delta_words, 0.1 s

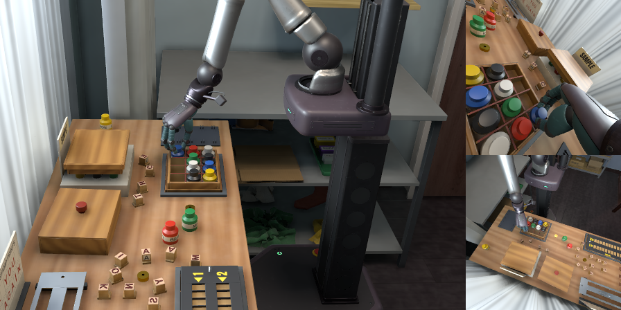R -123 836 1494, -1 100 -2, -81 -2 -59, 18, tips 15 30 124, 24 63 125, 6 63 125, -10 43 55, -22 42 50. Base. Camera 1693, 2 50 87, 100 -5 0

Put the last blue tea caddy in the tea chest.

R down 1 close 15t501517495i499492497m500492496r500499500l501499501 B500500500
